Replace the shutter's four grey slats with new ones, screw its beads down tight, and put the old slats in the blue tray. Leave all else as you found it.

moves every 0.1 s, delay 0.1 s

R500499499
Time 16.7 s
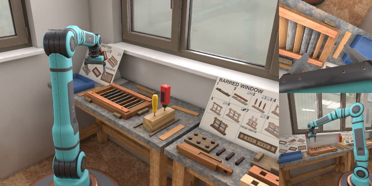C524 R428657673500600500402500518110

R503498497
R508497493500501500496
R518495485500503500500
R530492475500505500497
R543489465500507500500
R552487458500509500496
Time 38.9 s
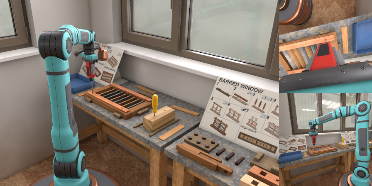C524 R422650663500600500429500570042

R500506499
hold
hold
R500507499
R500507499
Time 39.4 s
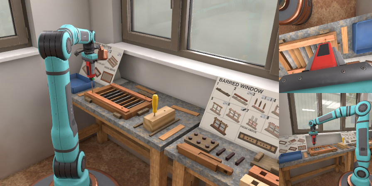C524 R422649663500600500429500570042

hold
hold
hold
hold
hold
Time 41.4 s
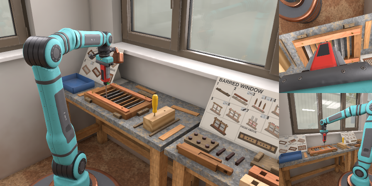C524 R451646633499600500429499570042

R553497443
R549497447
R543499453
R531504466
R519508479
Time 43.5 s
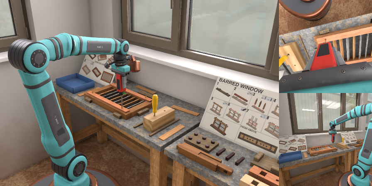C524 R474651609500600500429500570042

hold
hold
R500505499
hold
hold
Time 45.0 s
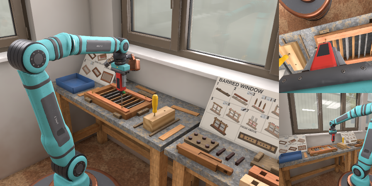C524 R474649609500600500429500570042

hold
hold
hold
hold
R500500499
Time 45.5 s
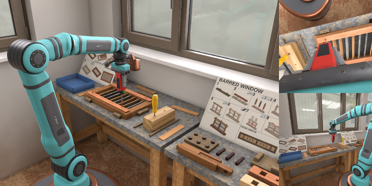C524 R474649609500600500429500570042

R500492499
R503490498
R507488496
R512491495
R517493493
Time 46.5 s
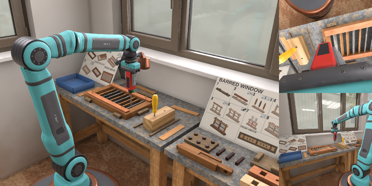C524 R494645603499600500429500570042

R575490473
R576490473
R575490473
R570491475
R562493477
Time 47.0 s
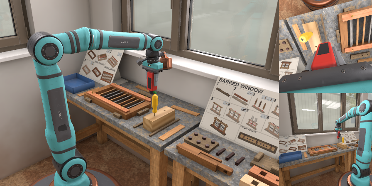C524 R521642594499600500429499570042

R545499483
R527505490
R512506495
hold
hold
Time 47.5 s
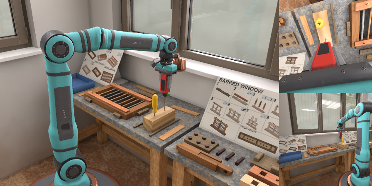C524 R536643589500600500429500570042

hold
R499502500
R499507501
R499516501
R499525500
R499532500
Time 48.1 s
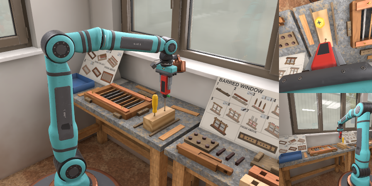C524 R536646590500600500429500570042

R499534499
R499529499
R499521499
R499511499
R499505500500500500524
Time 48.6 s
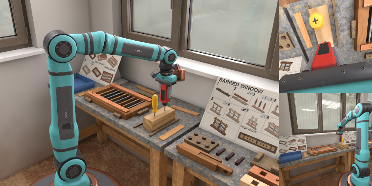C524 R536659590500600500429500570042

hold
hold
R499499499
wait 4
R498499499
hold
hold
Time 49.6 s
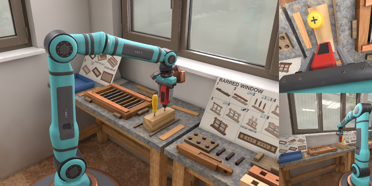C524 R536660590500600499429500570066

hold
R501494502
R505490506500500500503
R514489517500499500500
R520492529500497500500
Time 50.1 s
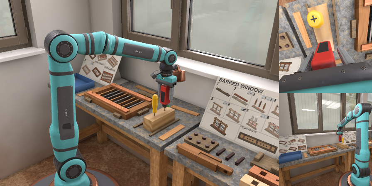C524 R537659591499600499429500570069

R508500543500488500500
R488507552500479500496
R468512557501470500500
R457514558501466499500
R453516558501465500500
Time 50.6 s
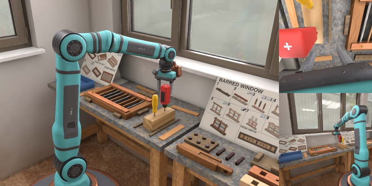C524 R535661609500600499414500552065

R451517558501465500495
R450517558501464500500
R450517559501464500497
R450517559501464500500
R450518559501464501500
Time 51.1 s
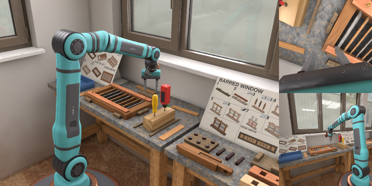C524 R516668633501600499400501504057

R451518558501464501500
R451518558501464501495
R451517557501465500500
R452517556501466500500
R457514549501469500500
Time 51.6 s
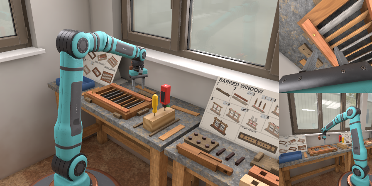C524 R495676658501600500412500452052

R464513542500474501500
R473509530500481501500
R482506521501487501500
R489502511501493500500
hold
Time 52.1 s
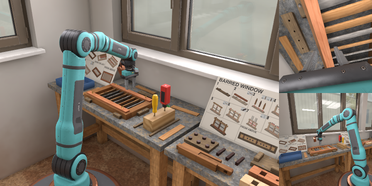C524 R484680671500600500428500430052

R498499501
hold
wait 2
R499502500
R499506500500500500496
R499514500
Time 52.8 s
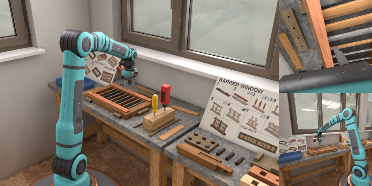C524 R484680671500600500429500430051

R500519500
R500519500
R500515500
R499508499
R499503499500499500497
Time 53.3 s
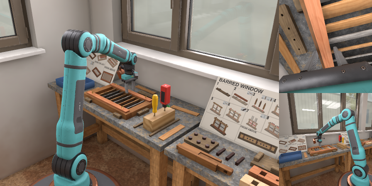C524 R484688672500600500429500430048

R499500499500499500497
hold
hold
R499498500500500500460
R500498500500500500460
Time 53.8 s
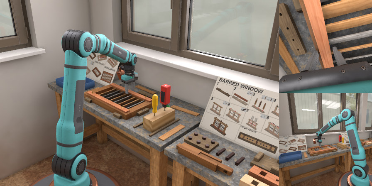C524 R484688672500600500429500429034

R500498499500500500490
R500499499501500500490
R499499499501500500490
hold
hold
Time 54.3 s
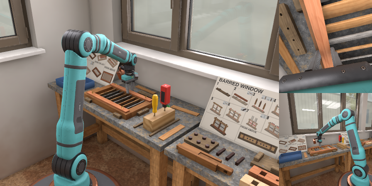C524 R484688672500600500429500429031

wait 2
R499493500
R499488500
R499482499
R500480499
R502483501
R504488504
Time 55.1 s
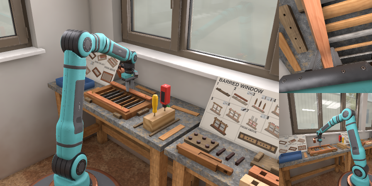C524 R484684672500600501429500429031

R507494507
R509498509
R507504507
R504508503500501500500
R501512501
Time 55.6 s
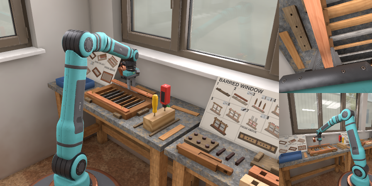C524 R487682674500600500429500429031

R499514499
R499513499
R499510499
hold
R499501499500500500515
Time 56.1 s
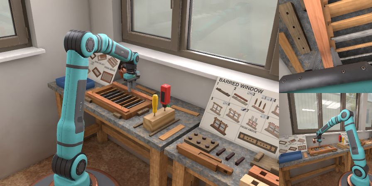C524 R487688675500600500429500430031

hold
R499499500
hold
hold
hold
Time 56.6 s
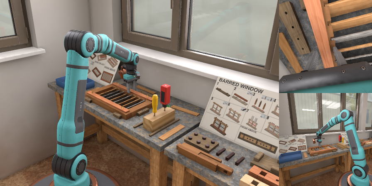C524 R487688675500600500429500430046

R499493499
R498487497
R491480490
R480477480
R466481468
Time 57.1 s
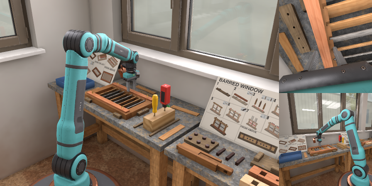C524 R486684673500600500429500430046

R455487457500500499503
R448494450
R446497447
R446498446
R446498447
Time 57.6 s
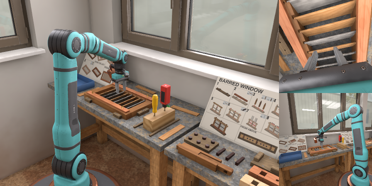C524 R468681656501600500429501430049

R450498450
R456498457
R467498467
R477498477
R487498487
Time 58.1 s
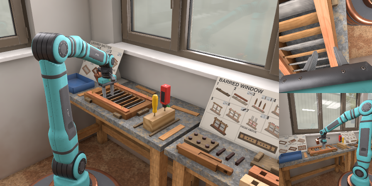C524 R450680638501600500429501430049

R494499494500500501500
R498499497
hold
hold
R500502499
R500507500
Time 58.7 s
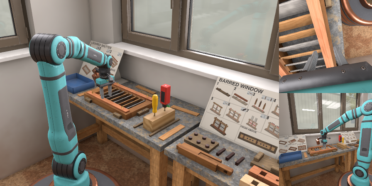C524 R448680636500600500429500430049

R500514500
R500519500500500500497
R500518500
R500515500
hold
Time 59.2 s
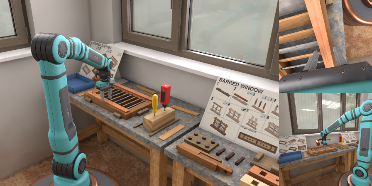C524 R448686636500600500429500430046

hold
hold
hold
R500499499500500500460
R500499499500500500460
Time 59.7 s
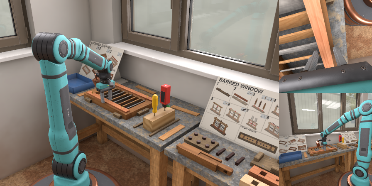C524 R448688636500600500429500430046

R500499499500500500460
R500499499500500500490
R500499499500500500490
R499499499500500500490
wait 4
R500494500
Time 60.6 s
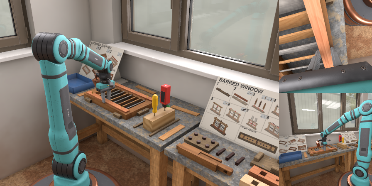C524 R448688636500600500429500430031

R500488499
R500483499
R500481499
R498483497
R495487495
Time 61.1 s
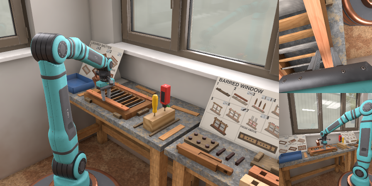C524 R448684636500600500429500430031

R492493492
R490498491
R492505492
R495509495
R498513498
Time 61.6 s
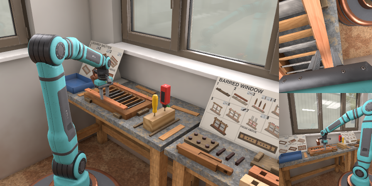C524 R445682633500600500429500430031

R499514499
R500513500
R500510500
hold
R500502499500500500515
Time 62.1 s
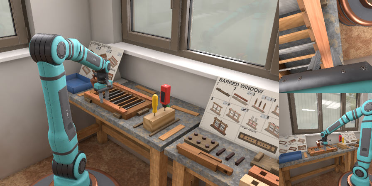C524 R445687633500600500429500430031

hold
hold
hold
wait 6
R500493499
R502487499501500500506
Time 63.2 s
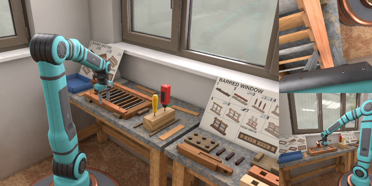C524 R445688633500600500429500430046

R513479498503500502500
R527476497505500505518
R544479495508500508500
R557484493511500510511
R566489491513500512500
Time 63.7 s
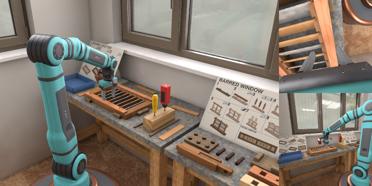C524 R454681632494600506429499430074

R571490491514500512511
R573491491514500513500
R572493491513500512504
R560504493511500510500
R542517495508500507500
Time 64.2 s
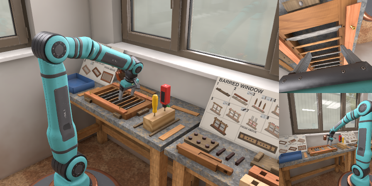C524 R482677629476594524429500430090

R522524498
R507522501
R500515501
R498507501
hold
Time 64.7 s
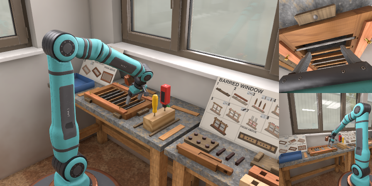C524 R490685629471591529429500430090

hold
hold
R497505502
R494512504
R491519507
R491521507
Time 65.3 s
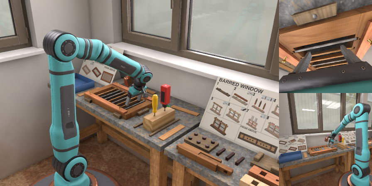C524 R489688630471591529429500430090

R491520507
R492517506
R495511504
R497507502500500499500
R499504500498500497500
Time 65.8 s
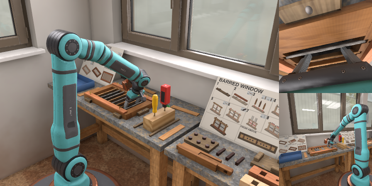C524 R486695633471591528429500430090

R501501498496500495500
R502499497493500492500
R503498496490500490500
R504496495487500487500
R505495494484500484500
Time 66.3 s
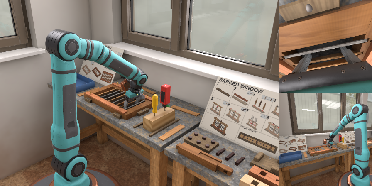C524 R487695633481596519429500430090

R506494493482500483500
R506493492482500482500
R506492493482500482500
R506492493483500482500
R505492494483500483500
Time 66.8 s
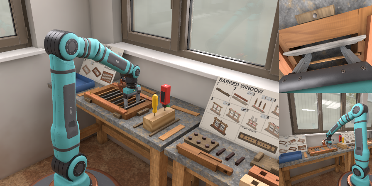C524 R489693630502600497429500430090

R505493494484500484500
R504493495487500487500
R504493496491500491500
R503493497497500496500
R502492497501500501500
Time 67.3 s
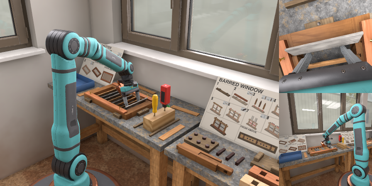C524 R491691628520596479429500430090

R502492496505500504500
R503492495507500507500
R504492495509500508500
R503492496510500510500
R502488497510500510500
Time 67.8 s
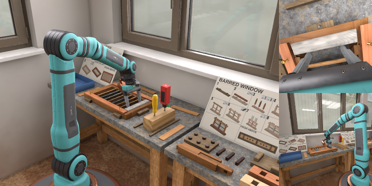C524 R492688627513598486429500430090

R502484497510500509500
R501486498507504506500
R501491497504510503493
R501496497502520501500
R502498496501530500492
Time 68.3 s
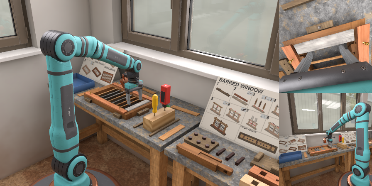C524 R493684626503600496425500434083

R503499495502541500500
R504499494502549500492
R505499494502555500500
R505499494502557500492
R505499494502557499500
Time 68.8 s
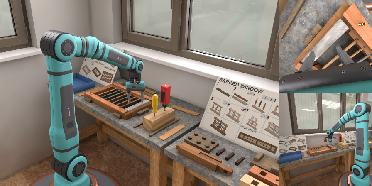C524 R495684624501600497401501490059

R505499494502556499495
R504498494502552499500
R503499495502546500500
R502499496501535500500
R502499497501524500500
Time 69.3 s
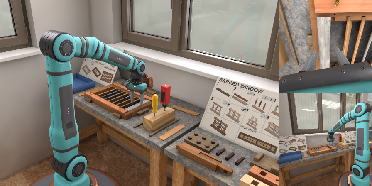C524 R497684622500600500422500563054

R501499498500513500500
R500498499500506500497
R499499499500502500497
hold
R499499499
hold
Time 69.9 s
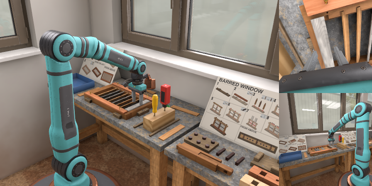C524 R497684622500600500430500571051

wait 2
R500503499
R500507499
R500511499
R499511499
R499507499
R499503499
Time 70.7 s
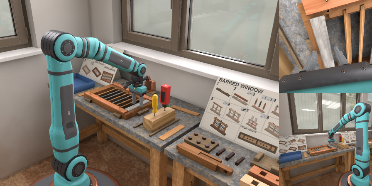C524 R498688622500600500430500571051

hold
hold
R499499499500500500460
R499499499500500500460
R499499499500500500460
R499499500500500500490
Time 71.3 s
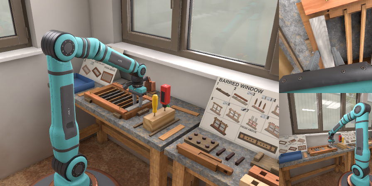C524 R497688622500600500430500571035

R499499500500500500490
R499499500500500500490
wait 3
R500499499
hold
hold
R499493499
R498486501
R491477507500503500500
R482472517500507499500
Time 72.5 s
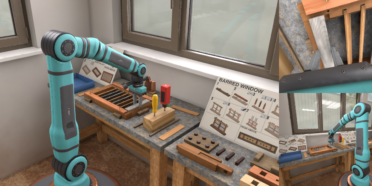C524 R497687622500600500430500571035

R468477531500513500500
R455485544500517500500
R447493552500521500500
R443496555500522500500
R442497556501523500500
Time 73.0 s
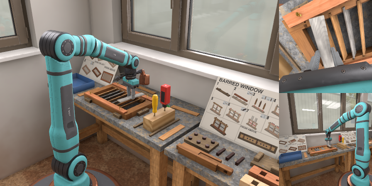C524 R485680634500600499443501582035

R442497557501523501500
R442498557501523501500
R442498557501523501500
R442498557501523501500
R442497557501523500500
